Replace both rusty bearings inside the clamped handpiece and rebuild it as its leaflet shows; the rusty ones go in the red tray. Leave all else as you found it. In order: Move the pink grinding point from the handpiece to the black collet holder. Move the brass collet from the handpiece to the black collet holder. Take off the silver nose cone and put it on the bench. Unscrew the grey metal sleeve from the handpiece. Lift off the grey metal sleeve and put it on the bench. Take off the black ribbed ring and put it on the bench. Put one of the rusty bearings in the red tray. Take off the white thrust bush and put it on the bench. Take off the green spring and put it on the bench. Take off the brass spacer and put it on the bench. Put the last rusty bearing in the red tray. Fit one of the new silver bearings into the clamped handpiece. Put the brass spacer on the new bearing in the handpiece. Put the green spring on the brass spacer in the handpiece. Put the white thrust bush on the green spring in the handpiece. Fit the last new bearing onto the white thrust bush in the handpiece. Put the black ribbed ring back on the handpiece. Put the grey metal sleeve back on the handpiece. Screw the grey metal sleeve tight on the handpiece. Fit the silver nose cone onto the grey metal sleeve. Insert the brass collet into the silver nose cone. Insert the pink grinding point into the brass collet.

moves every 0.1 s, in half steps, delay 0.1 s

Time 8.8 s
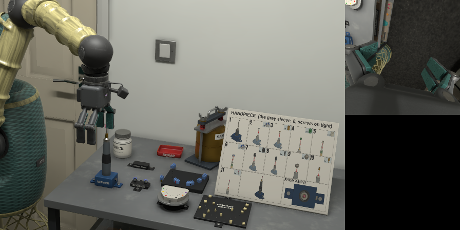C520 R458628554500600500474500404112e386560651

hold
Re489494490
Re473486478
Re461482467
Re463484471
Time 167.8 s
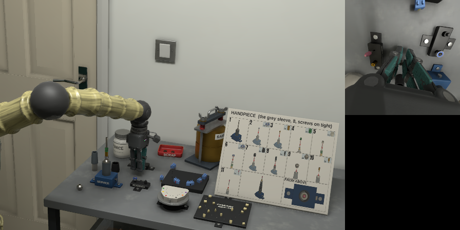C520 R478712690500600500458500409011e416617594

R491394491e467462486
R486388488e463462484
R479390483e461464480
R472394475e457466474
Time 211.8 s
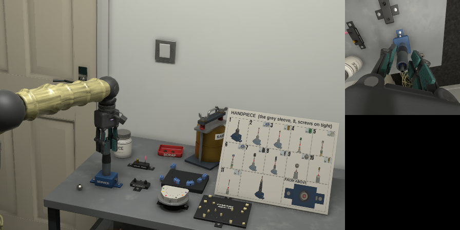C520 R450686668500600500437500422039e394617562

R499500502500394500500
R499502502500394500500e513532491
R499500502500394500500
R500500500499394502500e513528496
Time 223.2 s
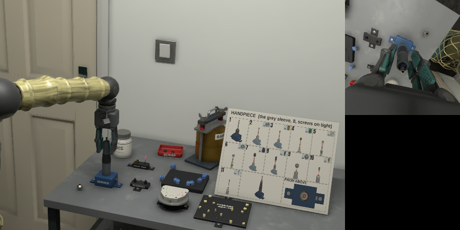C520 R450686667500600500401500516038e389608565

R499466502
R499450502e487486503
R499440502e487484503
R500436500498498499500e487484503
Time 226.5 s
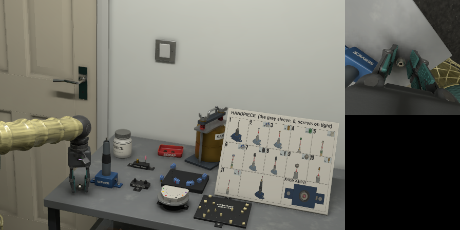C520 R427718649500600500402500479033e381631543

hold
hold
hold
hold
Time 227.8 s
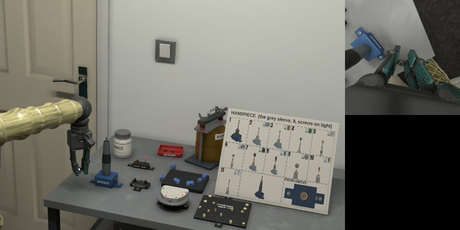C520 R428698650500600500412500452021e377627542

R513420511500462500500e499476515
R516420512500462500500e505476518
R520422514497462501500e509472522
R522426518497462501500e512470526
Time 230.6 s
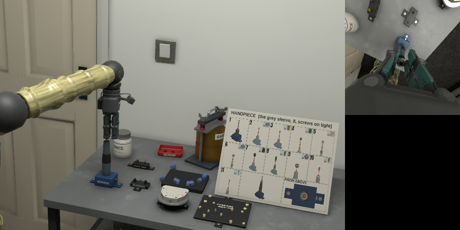C520 R454672668500600500499500400022e395617563

R500514500
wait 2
R500510500
R502506501
hold
R501506503
R499506502
R497506501
R498506499
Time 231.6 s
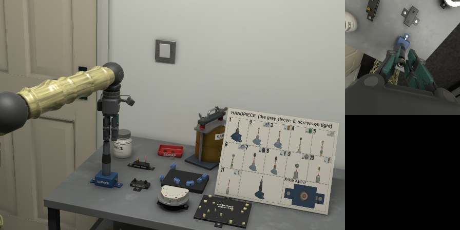C520 R454673668500600500499500400021e395617563

R499508497
R501508498
hold
R500510500
R500512500
hold
R500514500
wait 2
R502508501
R503506499
R502504501
R501504503
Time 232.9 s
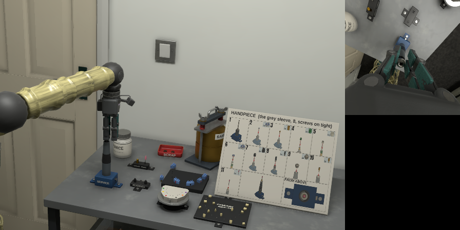C520 R454673668500600500499500400021e395617563

hold
R498506504
R496506503
R496506500
hold
R496506498
R499508497
R501508498
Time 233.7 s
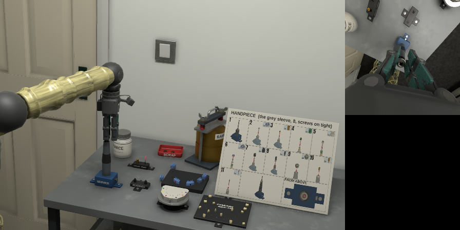C520 R453673668501600500499500400021e394617563

hold
R502508501
R500510500e506508501
R500512500
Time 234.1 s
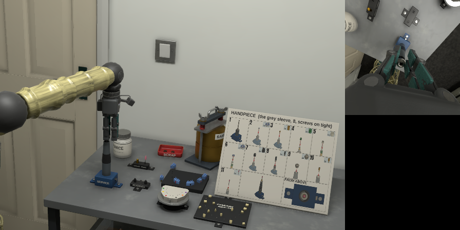C520 R454673668500600500499500400021e395617563

hold
hold
R500508500
R500504500499500497500
R497502501499500488500
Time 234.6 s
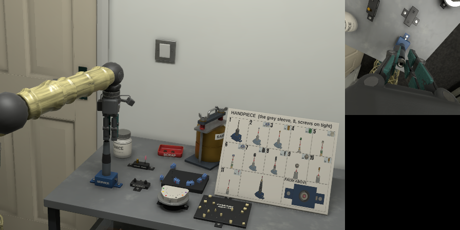C520 R454673668500600500499500400021e395617563

R496500500498500477500
R496498500499500470500
R496498500499500470500
R497494501500500482500
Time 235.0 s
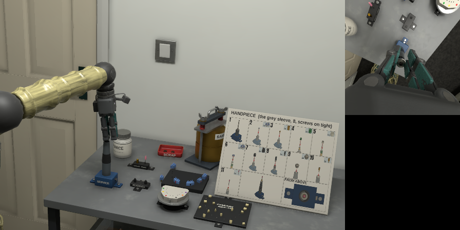C520 R453673668514599500499500400021e391616560

R499496502501500494500
hold
hold
hold
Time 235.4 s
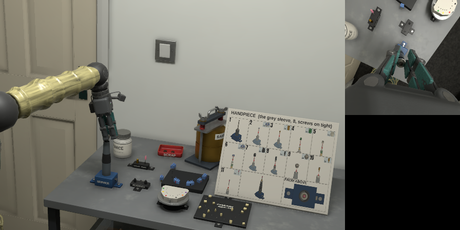C520 R453672668522597500499500400021e389616559

R500500500
R500502500
R500506500e504508500
R500510500e505510498
R500512500
R500510500
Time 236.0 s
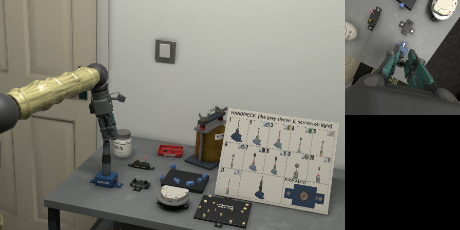C520 R452673667522597500499500400021e390617558

hold
R500500500
hold
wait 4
R502500501500500500513
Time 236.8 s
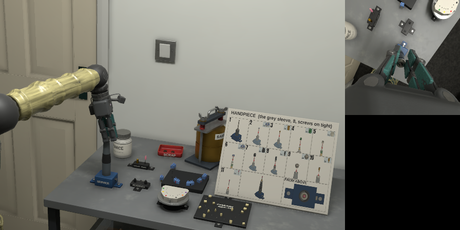C520 R452674667522597500499500400021e390617558

hold
hold
hold
R499498502499500502500
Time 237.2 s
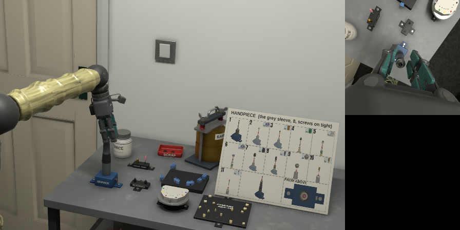C520 R453674667522598500499500400034e390617558

R502488501498500513500
R504478502499500524500
R504476502501500530500
R502480501501500530500
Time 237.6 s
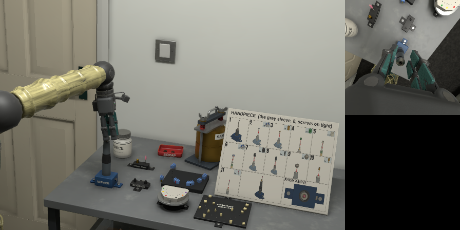C520 R453671668511599500499500400034e391616561

R502488501500500518500
hold
hold
hold
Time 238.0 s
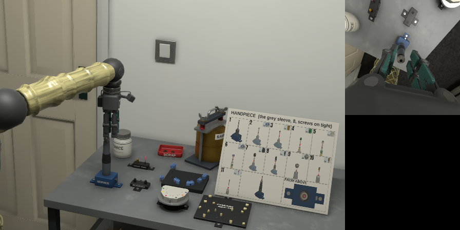C520 R454669668500600500499500400034e394615564

R500500500500500500475
hold
hold
hold
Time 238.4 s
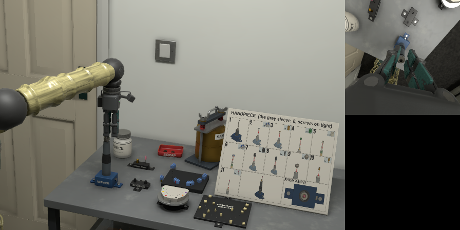C520 R454669667500600500499500400009e394615564

R499500502
R497506501
R497512501
R497514501
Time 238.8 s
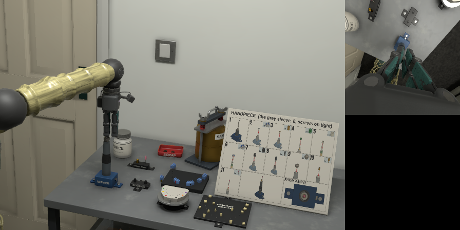C520 R453670667500600500499500400009e394615564

R500514500e504510496
R500516500e506512496
R500520500
hold
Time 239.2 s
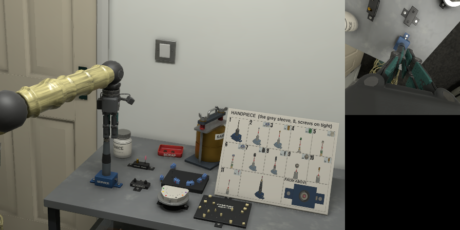C520 R453671668500600500499500400008e395616563

hold
hold
hold
hold
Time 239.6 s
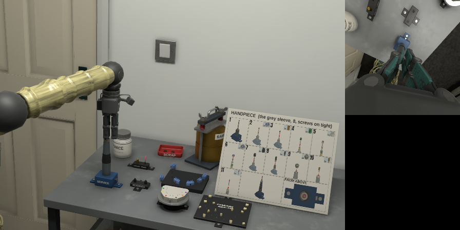C520 R453672668500600500499500400008e395617563

R500514500
R500516500
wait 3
R500518500
R500520500
hold
hold
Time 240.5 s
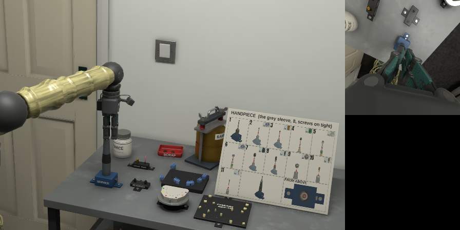C520 R453672668500600500499500400008e395617563

hold
R500514500
R500504500
R500490500498494499500
R501476503499488497500
R506468519501478498500e511494514
R514470534500468500512e523494529
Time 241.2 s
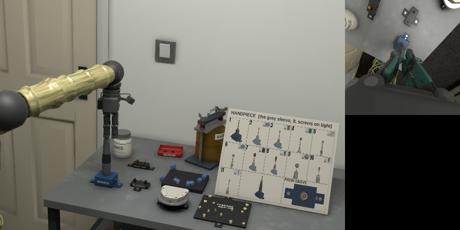C520 R454670668500600500503500400009e394616563

R523482547500464500500e531494540
R525492553500464500500
R525496553500464500500
R525498553500462500500
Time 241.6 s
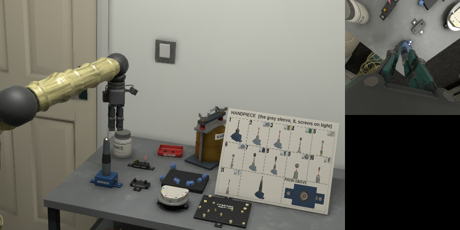C520 R458666676500600500528500404021e400614571

R525502553500462500500
R525504553500464500500e536508545
R524506555500464500500e538512546
R525508553501462498500
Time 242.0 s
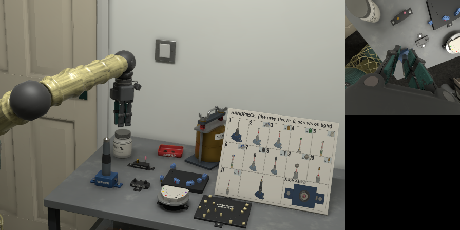C520 R463666688499600499553500415021e408614582

R525512553501462498500
R523514552500464500500
R524520550500464500500
R523524547501464498500e532522538
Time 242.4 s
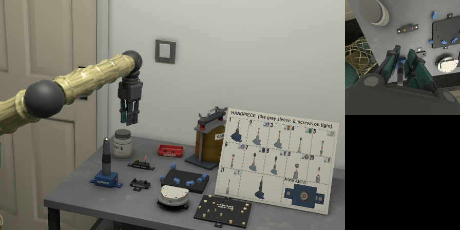C520 R468668699500600499574500433021e415616592

R519532543501462498500
R517538538502462501500
R515546532500464500500
R512552526500464500500e523534516
